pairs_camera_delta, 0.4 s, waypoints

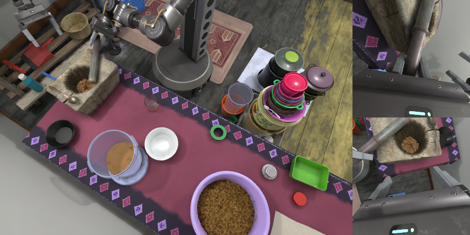R -577 -359 836, 27 72 64, -51 67 -54, 110. L -418 -372 954, -58 76 31, -61 -15 -78, 32. Base. Camera 1614, 0 -35 -94

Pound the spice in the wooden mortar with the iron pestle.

R: position x=+0 y=+0 z=+0 rotation rx=+0.1 ry=+0.0 rz=+0.0 | L: position x=-1 y=-1 z=+4 rotation rx=-7.8 ry=+0.7 rz=+0.3 grip=-12
